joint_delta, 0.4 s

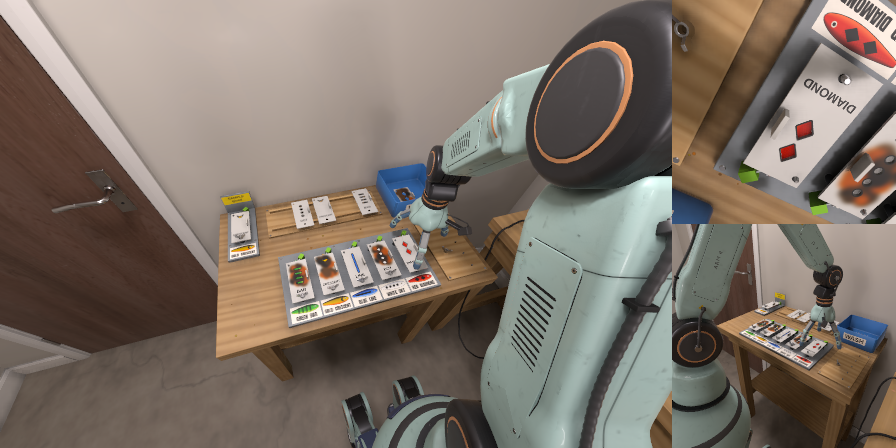R joints 20 14 116 5 41 -114, 381 -142 65, 0 0 -100, -2 100 0, 142, tips 0 -83 147, 70 41 147, -70 41 147. Torso joints 240. Base. Head -16 50. Camera 49 189 621, 62 -18 -77, -28 -96 0

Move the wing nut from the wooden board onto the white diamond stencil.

R517503499503500689470t500518500i483490500m517490500 B500500500 E499499
